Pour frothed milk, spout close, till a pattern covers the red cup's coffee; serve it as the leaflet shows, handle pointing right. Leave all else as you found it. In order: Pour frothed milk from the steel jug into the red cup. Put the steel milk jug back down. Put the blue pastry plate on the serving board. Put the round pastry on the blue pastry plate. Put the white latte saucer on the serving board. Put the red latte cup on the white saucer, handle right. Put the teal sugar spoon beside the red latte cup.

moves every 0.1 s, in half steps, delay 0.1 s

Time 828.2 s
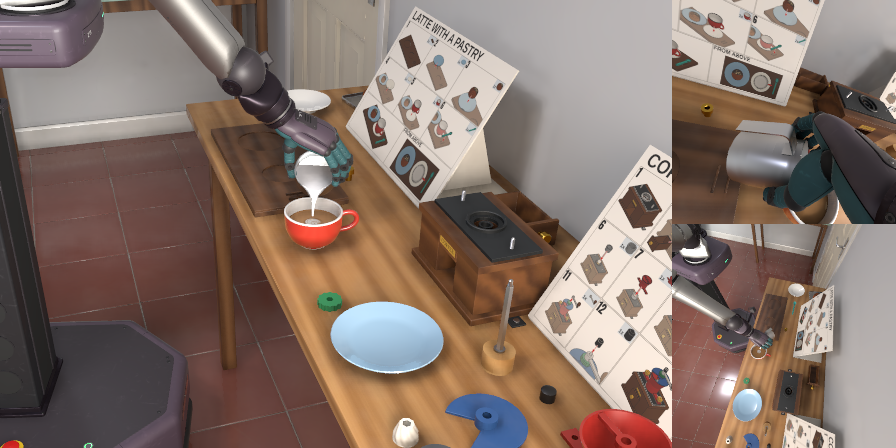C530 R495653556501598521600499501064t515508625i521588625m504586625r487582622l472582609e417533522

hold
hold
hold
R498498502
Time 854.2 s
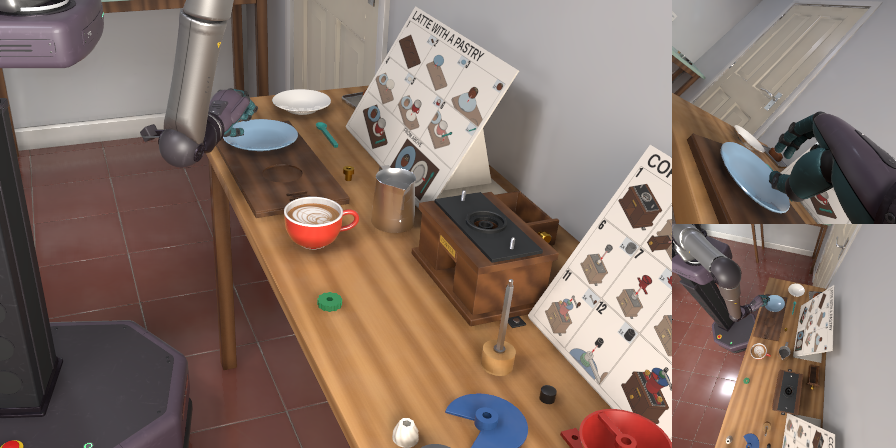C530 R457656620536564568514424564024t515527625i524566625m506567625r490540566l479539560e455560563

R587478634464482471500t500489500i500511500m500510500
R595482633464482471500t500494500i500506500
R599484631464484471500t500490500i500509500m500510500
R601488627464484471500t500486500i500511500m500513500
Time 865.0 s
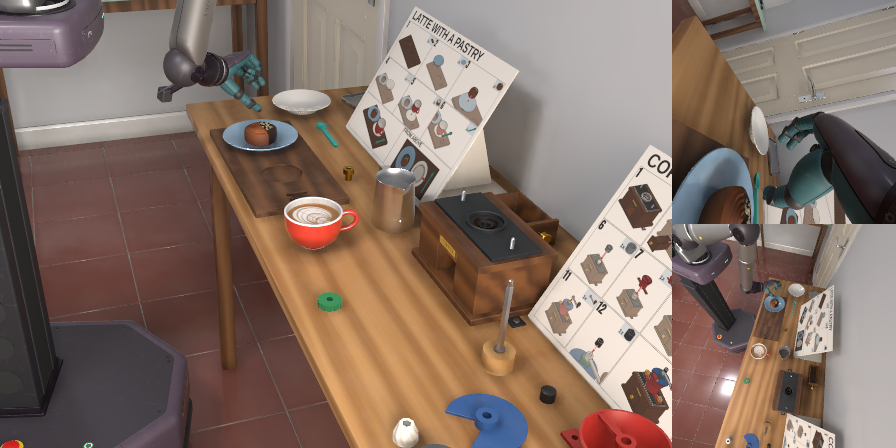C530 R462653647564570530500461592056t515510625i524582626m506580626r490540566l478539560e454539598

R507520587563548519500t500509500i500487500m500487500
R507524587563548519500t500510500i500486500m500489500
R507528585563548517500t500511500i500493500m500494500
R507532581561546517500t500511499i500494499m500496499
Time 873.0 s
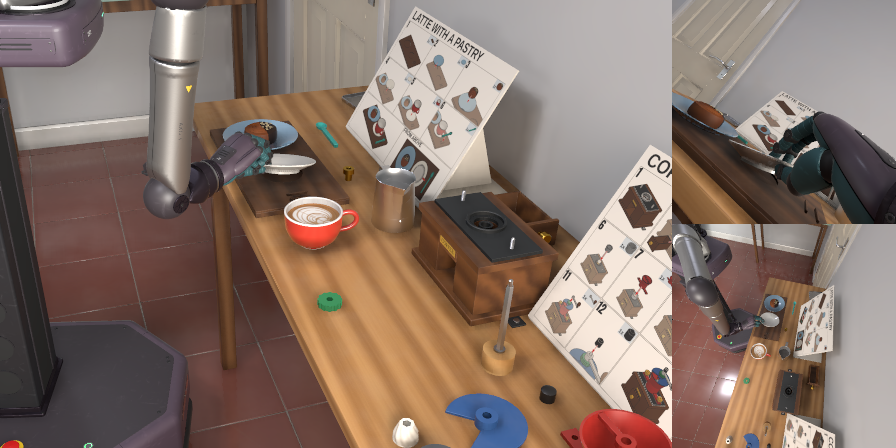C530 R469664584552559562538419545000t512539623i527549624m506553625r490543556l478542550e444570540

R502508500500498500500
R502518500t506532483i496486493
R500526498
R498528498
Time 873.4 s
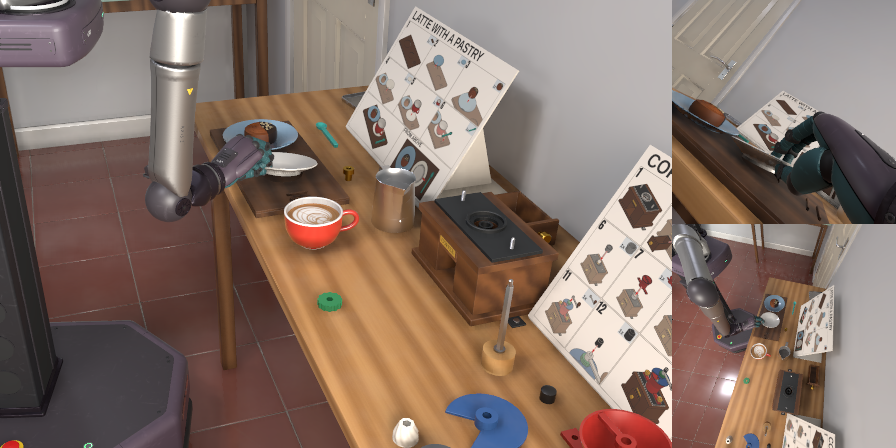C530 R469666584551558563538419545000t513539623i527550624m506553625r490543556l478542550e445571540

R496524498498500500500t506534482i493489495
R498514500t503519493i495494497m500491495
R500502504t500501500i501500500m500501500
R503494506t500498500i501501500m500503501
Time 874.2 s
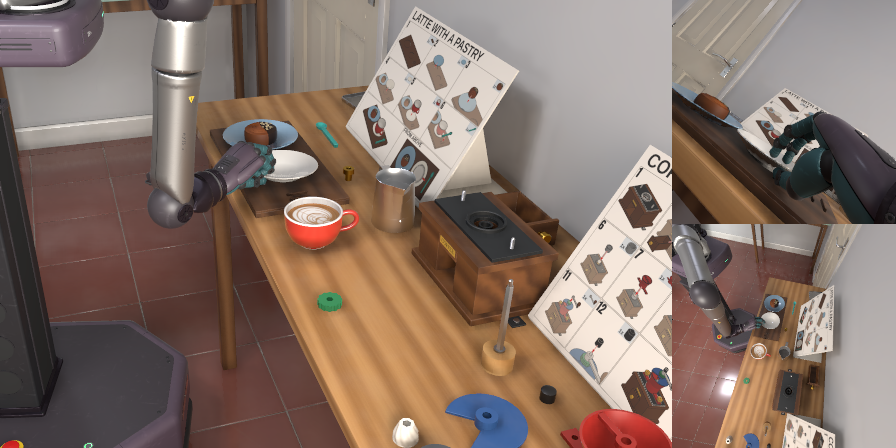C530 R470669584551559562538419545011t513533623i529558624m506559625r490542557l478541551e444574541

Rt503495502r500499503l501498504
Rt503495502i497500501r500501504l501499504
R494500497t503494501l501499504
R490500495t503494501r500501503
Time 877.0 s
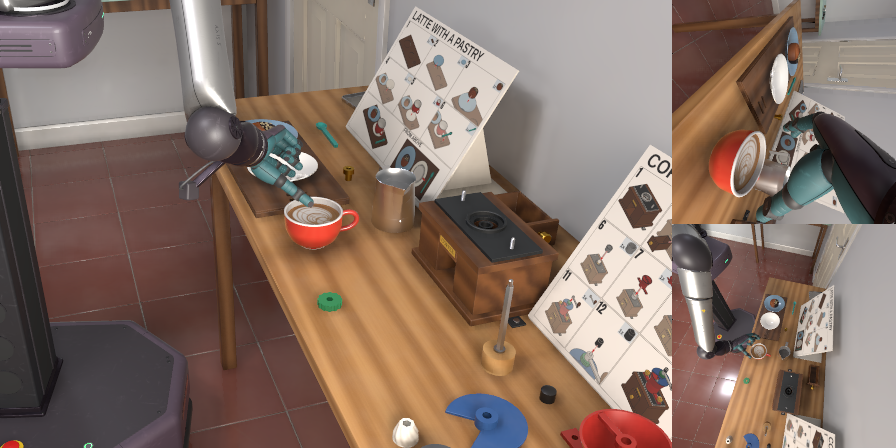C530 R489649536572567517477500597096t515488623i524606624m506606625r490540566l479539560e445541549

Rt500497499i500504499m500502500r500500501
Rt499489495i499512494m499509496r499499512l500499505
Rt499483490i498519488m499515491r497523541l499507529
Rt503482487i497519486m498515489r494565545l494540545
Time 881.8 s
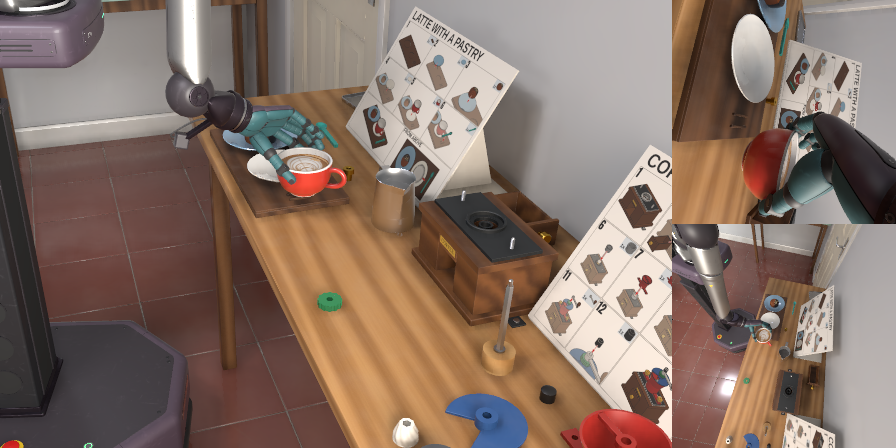C530 R488652561569567474535500594090t514494624i522598626m504599625r487593621l473595607e446529562

R483492563500540498500
R483492561500538500500t497535502i498477502m501478499
R483494561500538500500
R483496561500540500500
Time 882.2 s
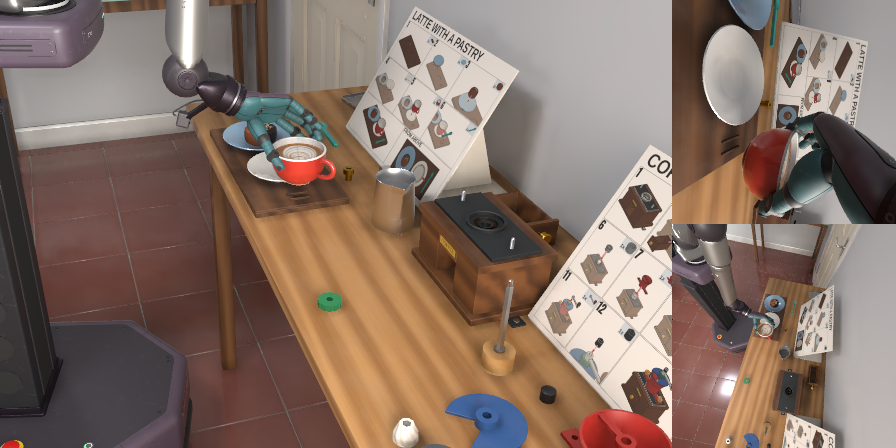C530 R485651570562567459555500583090t514494624i522598626m504599625r487593621l473595607e447527570

R483498561500540500500
R485498561500540500500
R485498561500540500500e508506569
R485500561500540500500e506510567
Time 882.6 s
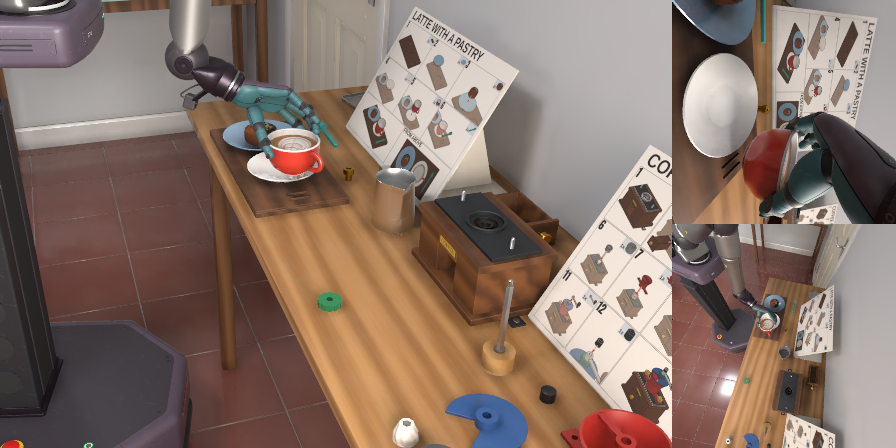C530 R483651580551567446573500569090t513494624i522598626m505599626r487593621l473595607e449527582

R485502559500540500500
R485504555500538500500t499535502
R488506551500536500500
R488508543498532500500
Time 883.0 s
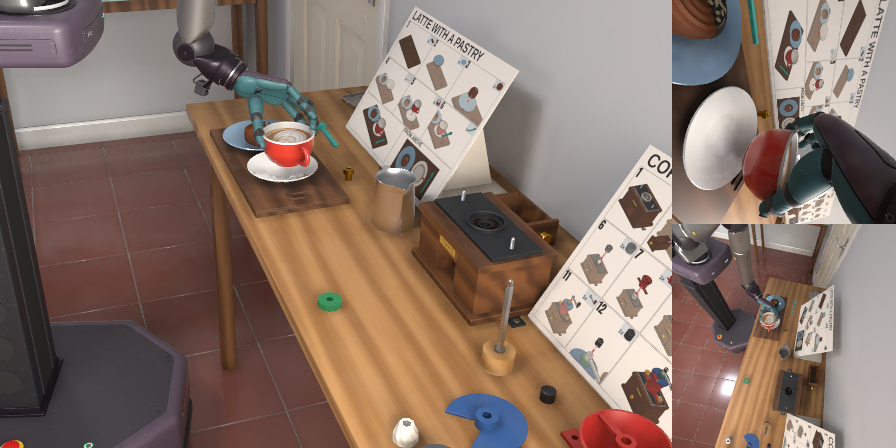C530 R480652589538567436586500551090t513494624i522598626m505599626r487593621l473595607e450528592

R489508535498528500500
R492508527500520500500
R494504518500514500500
R495502510500508500500
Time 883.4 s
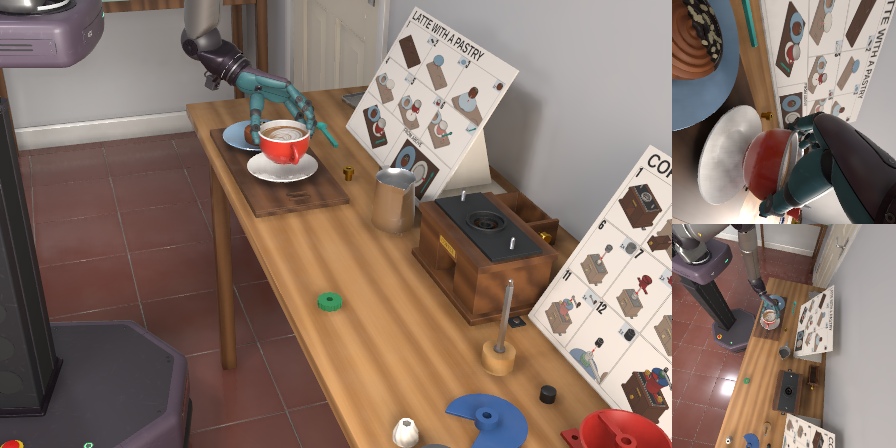C530 R478654595527567431593500537090t513494624i522598626m505599626r487593621l473595607e451531600

Rt500534502i497476502
hold
R498498500
hold
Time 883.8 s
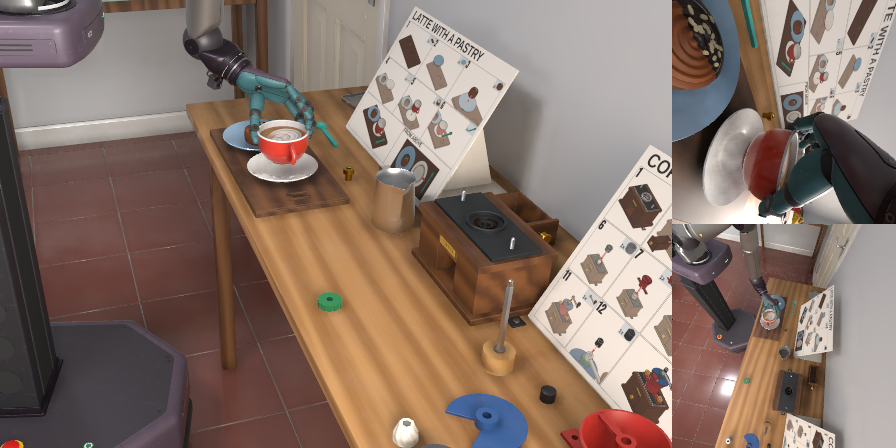C530 R478654596526567430594501535090t514494624i522598626m504599626r487593621l473595607e451532602

hold
hold
hold
R498498496
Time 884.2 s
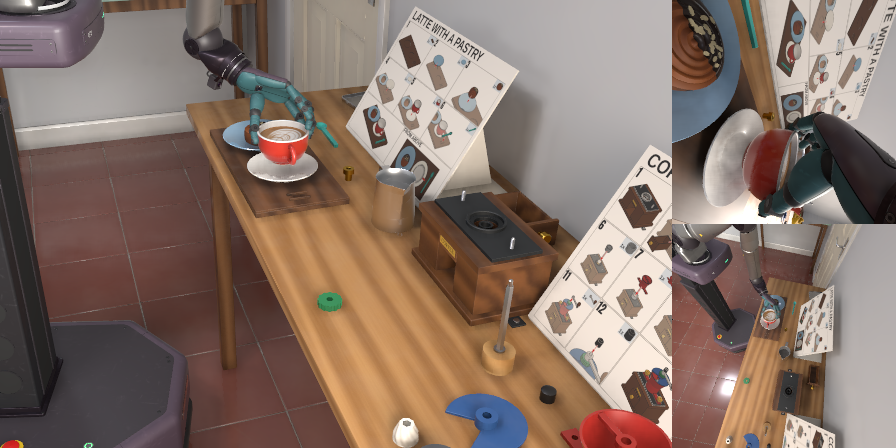C530 R478654596526567430594501535090t514493624i522598626m504599626r487593621l473595607e451532602

hold
hold
hold
R498496498
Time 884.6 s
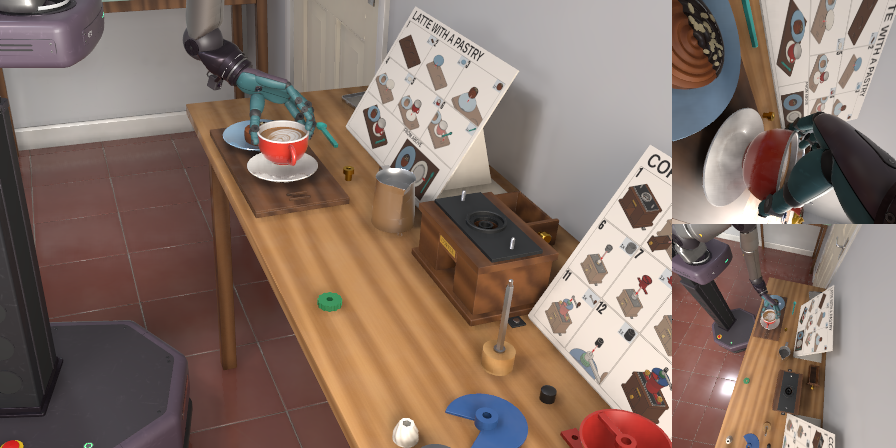C530 R478654596526567430594501535090t514493624i522598626m504599626r487593621l473595607e451532602

hold
hold
hold
hold
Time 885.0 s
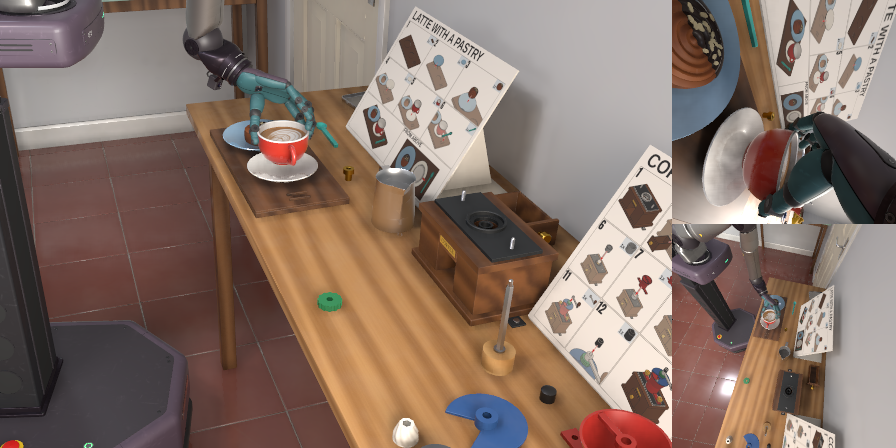C530 R478654596526567430594501535090t514493624i522598626m504599626r487593621l473595607e451532601

hold
hold
R498506502500502498500
R495514506
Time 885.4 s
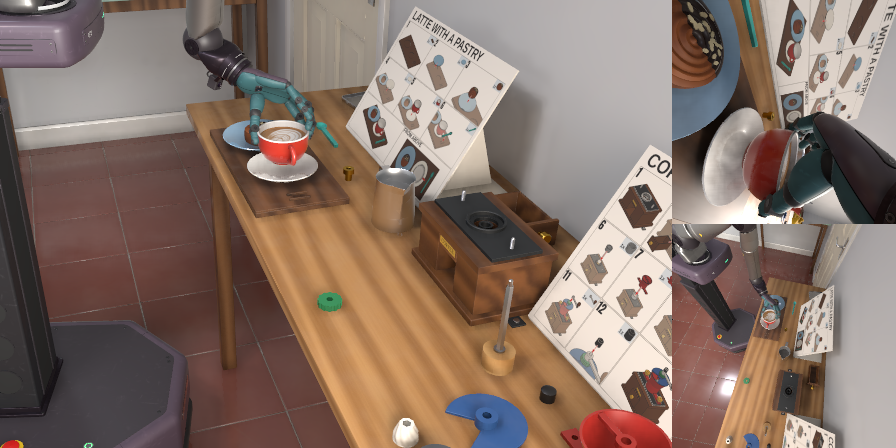C530 R478654596526567430594501535090t514493624i522598626m504599626r487593621l473595607e451532601

R495526508
R495532506e513538507
R498530502e514534501
R498522500500500500500t499525503i498482502m501484500
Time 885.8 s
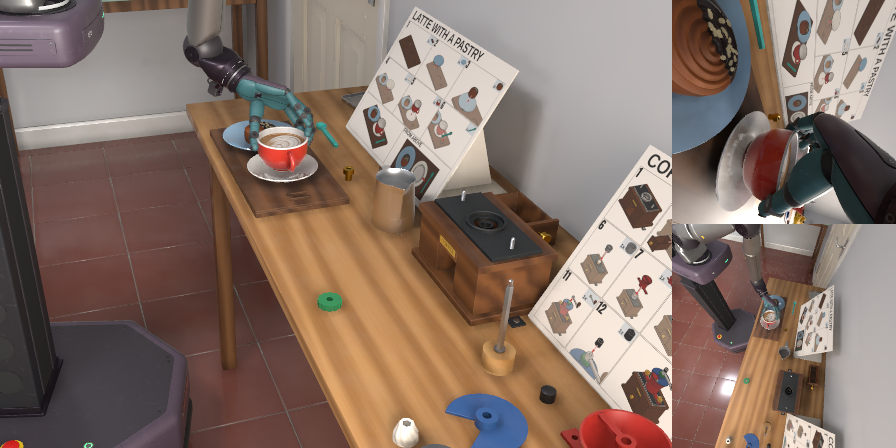C530 R478659597526567430594500534090t514493624i522598626m504599626r487593621l473595607e452536603

R498512498t499508501i499494501m501495500
Rt500499499i500501500m500501500r500501500l500501500
Rt500497498i500502500m500503500r500504500l500503499
Rt500495497i500504499m500505500r500506500l500505498
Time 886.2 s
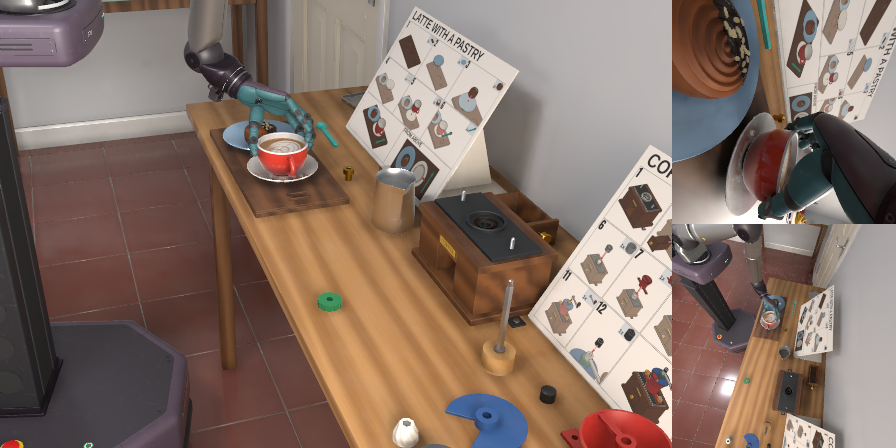C530 R478661597525567430594500534094t514491623i522600626m504600626r487593621l473594607e454539603

Rt500487494i499517491m500517493r500519496l500518489
R498500498t498487494i499519489m500515493r500518496l500515490
Rt500492497i499513493r500515495l500510493
Rt501497499i500503499r500507496l499505496
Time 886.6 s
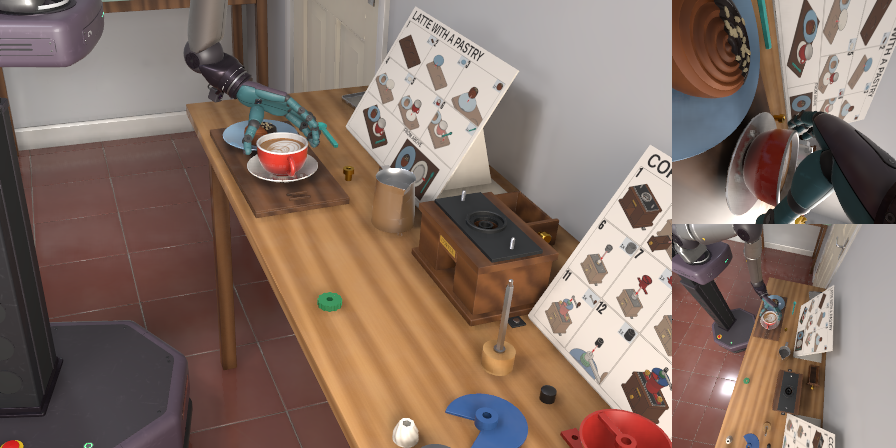C530 R478661597525567430594500534096t514479617i521617617m504616620r487613618l473611598e454539603

R498494500
R496486504i500498501
R493470507
R493452513
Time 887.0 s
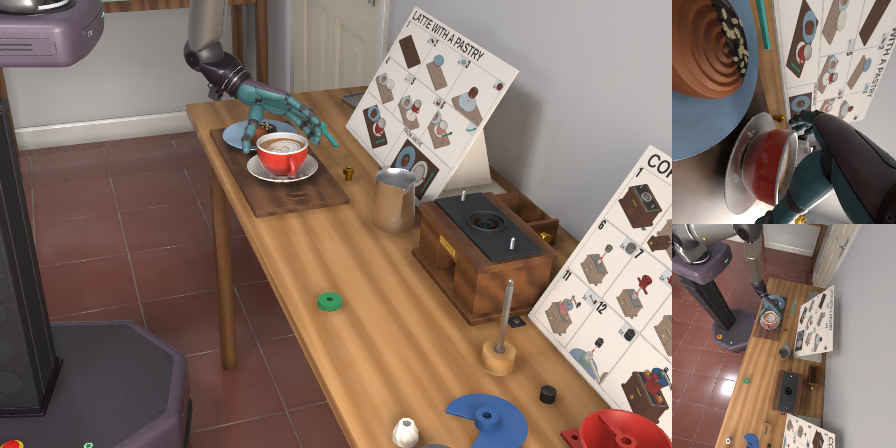C530 R478660597525567430594500534096t515477617i521617617m504617619r487618615l472614595e453539603

R492438519
R490430521
R490434519
R491448513
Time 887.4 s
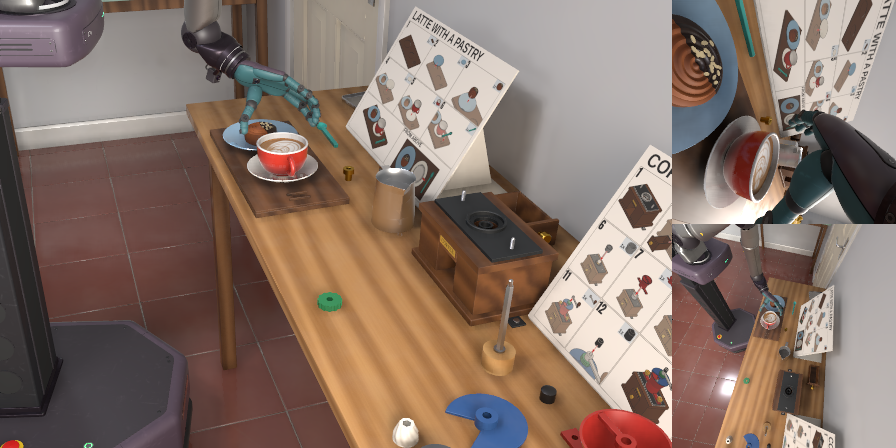C530 R476651600526567430594500534096t515477617i521617617m504617619r487618615l472614595e450530604

R493466507
hold
hold
R498498500
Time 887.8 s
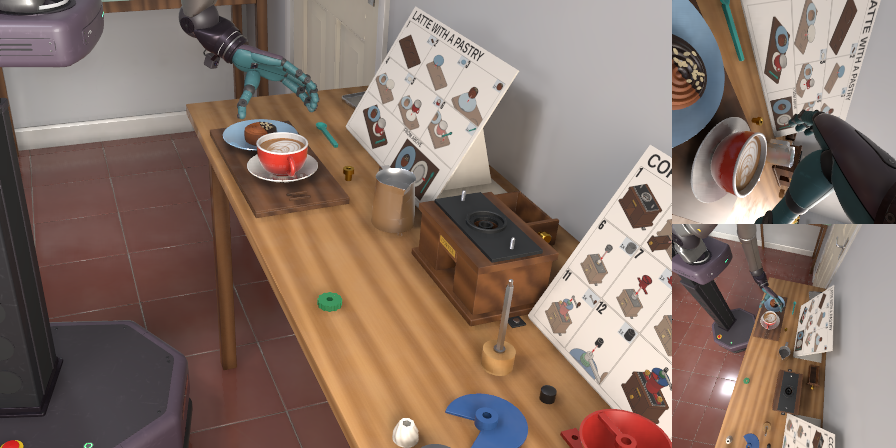C530 R476645602525567430594500534096t515477617i521617617m504617619r487618615l472614595e446523604

hold
hold
Rm500499500
Rt500502501i498497502m499483502r500491503l500499501
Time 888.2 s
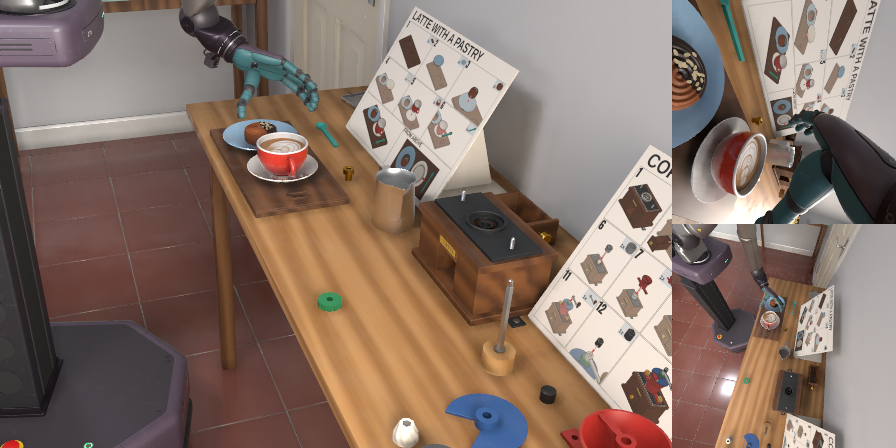C530 R476645602525567430594500534096t515477617i521617617m504617619r487618615l472614595e446523604

Rt500506504i496493505m500448491r500458502l500482509
Rt501509505i495490505m501434468r502429477l505443506
Rt500509505i496491504m502451457r502440456l507429478
Rt500505502i498495502m501480471r503470454l506450458
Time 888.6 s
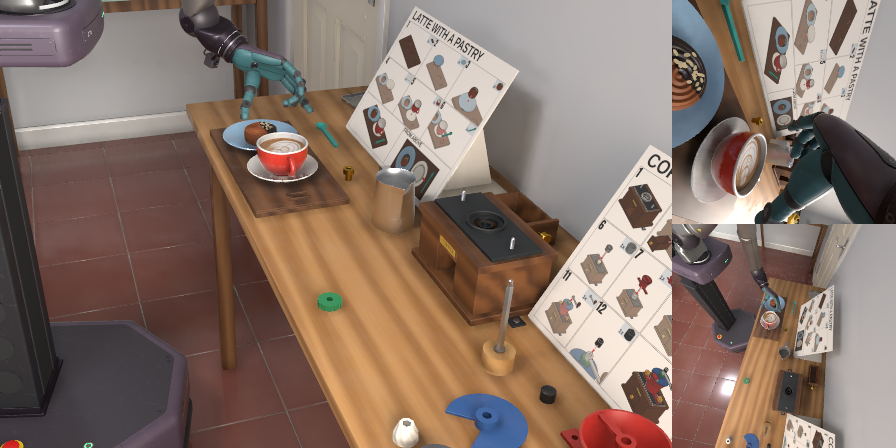C530 R476645602525567430594500534082t515484621i516608623m505554598r487555604l474572605e446523604

Rm501496489l503483462
Rm501499494l500499483
Rl500501494
R502498502504500502500r500500498l501500498
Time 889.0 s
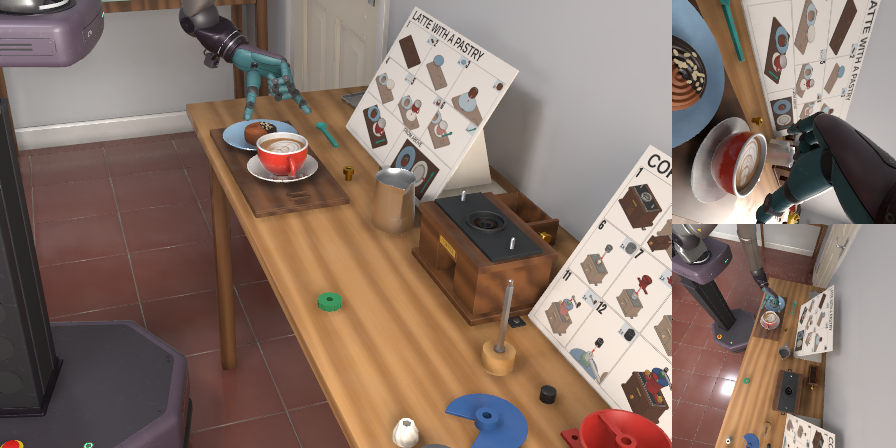C530 R476645602525567430594500534073t515487623i515606624m506544576r490540568l478539562e446523604

R509498509510500503500l501500498
R522500522521502508500t500507502i500497501e495484461
R535506537537502513500t500514504i500490503m500500498r500500498l500500498
R549516554553502519500t500513501i500491501m499500500r501500500l501500500
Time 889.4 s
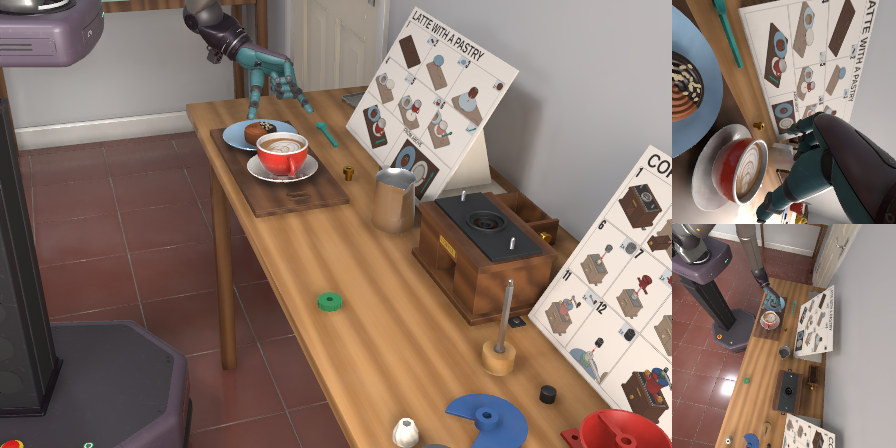C530 R478645605523572435594500534068t515491624i515604624m506544574r490540566l479539559e446522602

R560528567564500522500t500509500i500488500m500500501
R568538574572500522500t500504498i500491496m500500501r500500501l500500501
R570548574574500524500t500504495i500490488
R570556572576502525500t500508489i501489483e532574390
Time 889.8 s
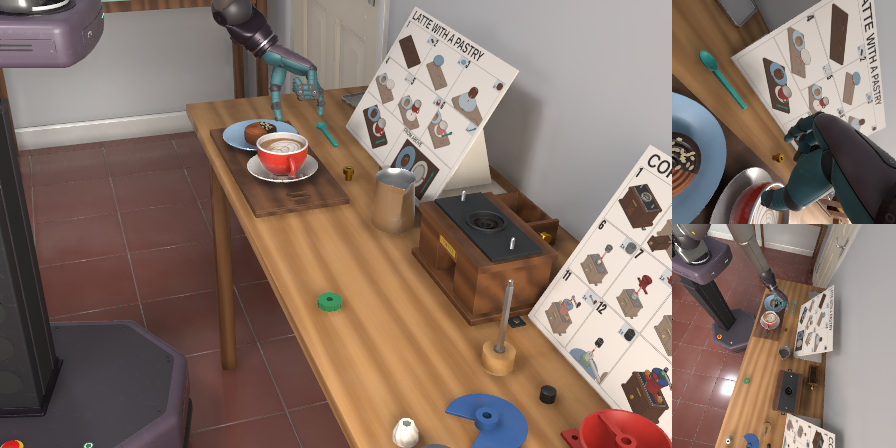C530 R487651617513592464594500533047t515504624i515587623m506544575r490540566l479539560e446521590

R568562572576502527500t501511483i501490486e536604383
R565566566574502524500t501510487i501490494
R557566557568502522500t501511492i501490499
R544558544559502519500t500510497i501489500
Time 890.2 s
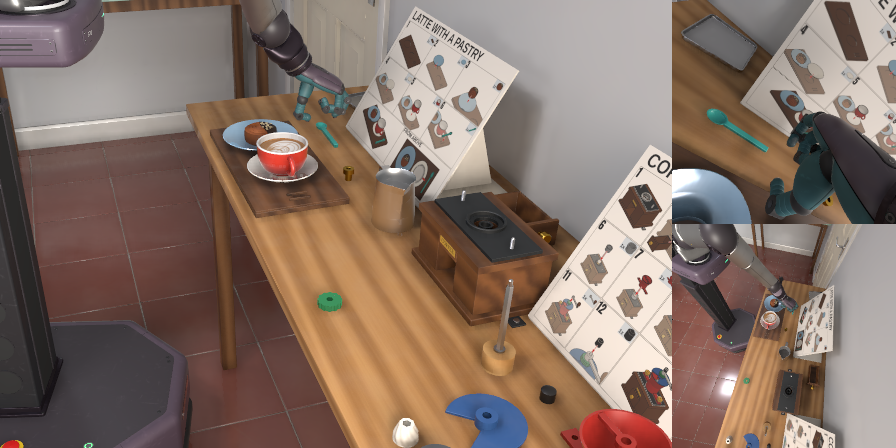C530 R498662631498600504595501532027t517517608i516573608m506544575r490540566l478539560e452535573

R529546531543502514500t501511499i501495500
R517530517529500509500i501496500
Ri500499500
R502506502t500498499i501493498m500500499r500500498l500500499
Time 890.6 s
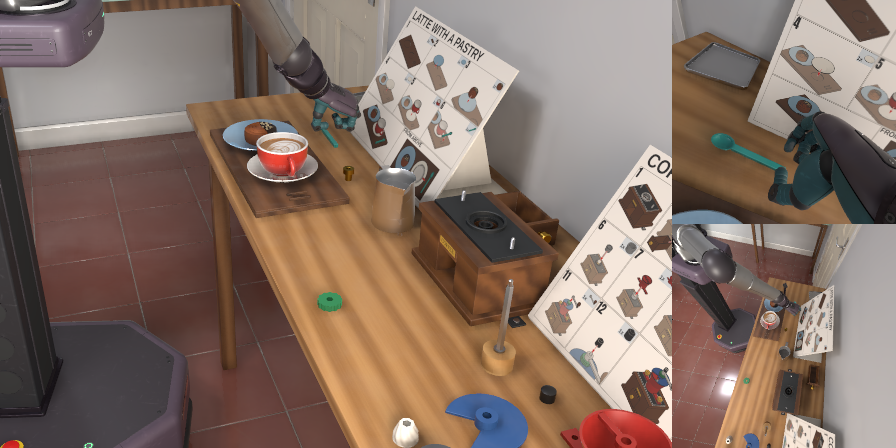C530 R503669636490596527595501532010t517529606i518565608m506544574r490540566l478539560e453553561

Rt500498500i500499500m500500499r500501500l501500500
Rt500502499i501496499r500500499l501500500
Rt500510496i501492496m500500497r500501498l500501498
R498500500t500501500i500499500m500500501r500500501l500501500
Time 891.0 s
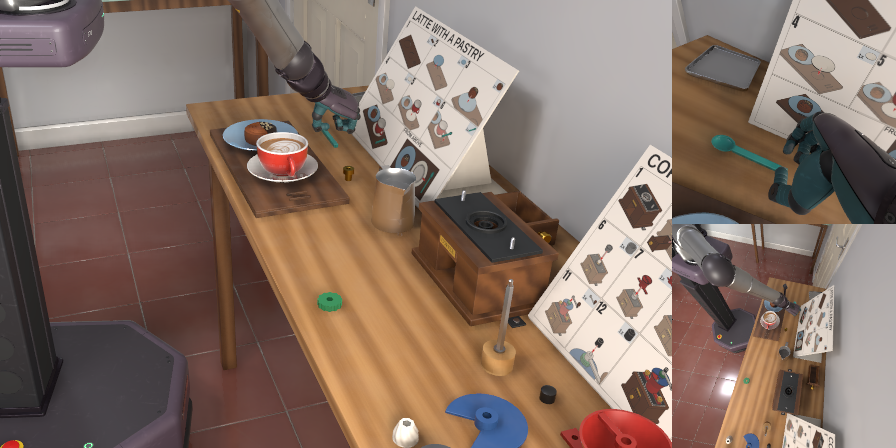C530 R503670637490595529595501532008t518530606i519561607m506543573r490540565l479539559e453556559

R498508500t500499502i499505502r500500501l500500501
R498518502
R498534502t500499501
R498544504t500505500i500495500
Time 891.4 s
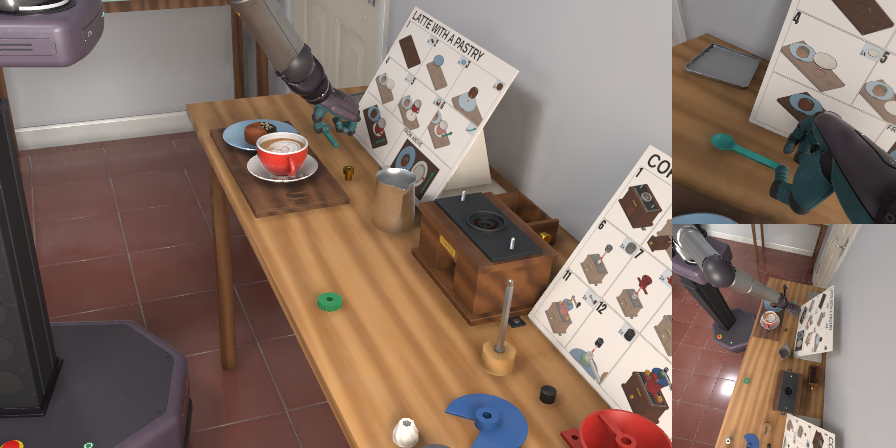C530 R503671637490595529595500532008t517531607i518563608m506543574r490540566l479539560e453557559

R496542504i500495500
R498532502500500498500i501495500
R498518502i501495500
Rt500501500i501495500
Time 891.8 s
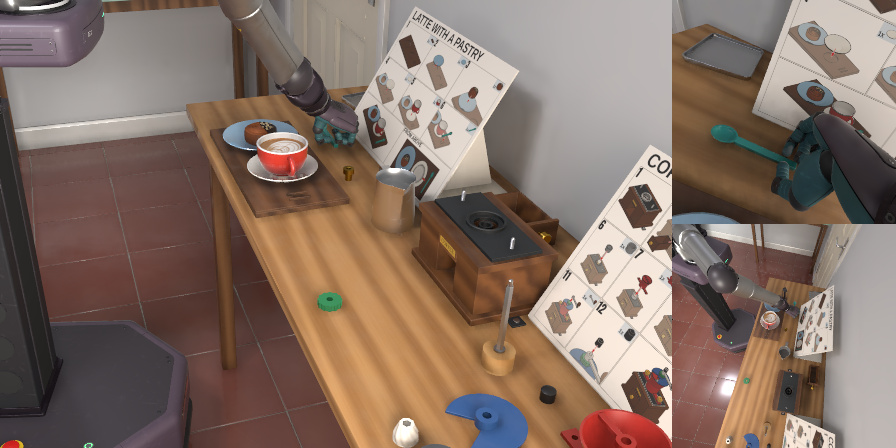C530 R503678638490595529595500532000t518535607i518558608m506543574r490540566l479539560e454564559

R498502500t500497499i500499499
Rt500501498i500498498m500500498r500500498l500500498
Rm500500497r500500497
Rt500504499i500497499m500500497r500500497l501500497
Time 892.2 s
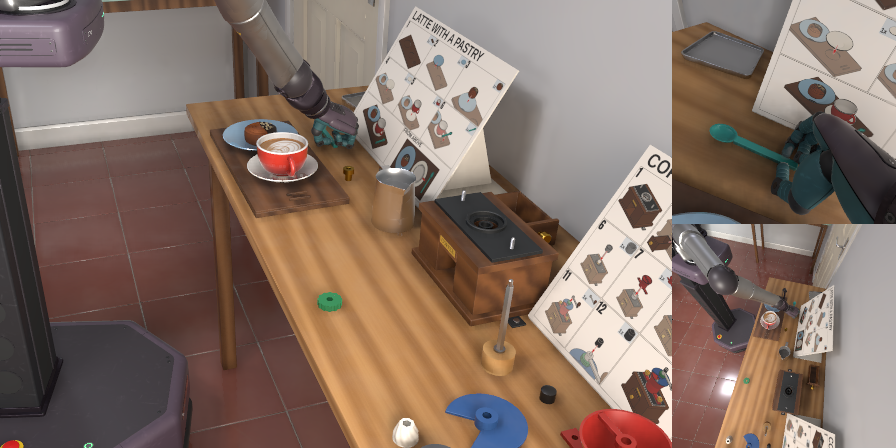C530 R503679638490595529595500532001t518534605i519556607m506544573r490540565l478539559e454566558

Rm500500497r500500497
Rm500500497r500500497l501501498
R498496500i501496499m500500497r500500497l500500498
R498492500m500500497r500500497l500500498
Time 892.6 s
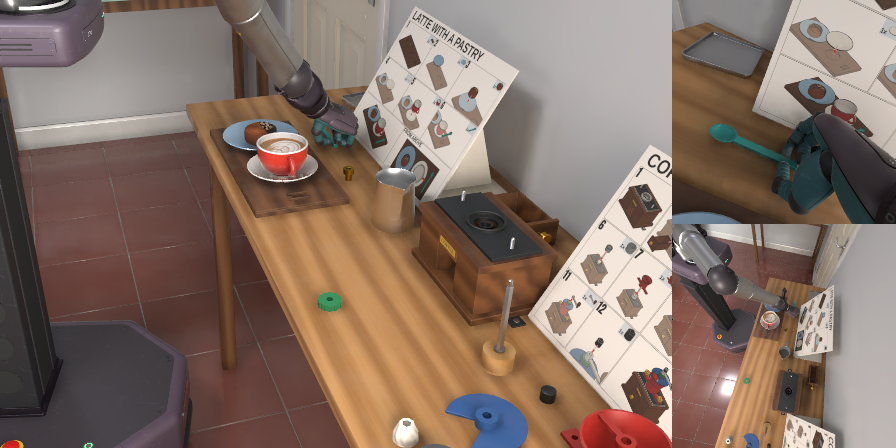C530 R503679638490595529595500532000t517535606i519556608m506544569r490540561l479540556e454566558

R498478498500502500500
R498460498500506500500m500500497r500501498l500501498
R497434494500518500500
R493414491500530500500e489430491
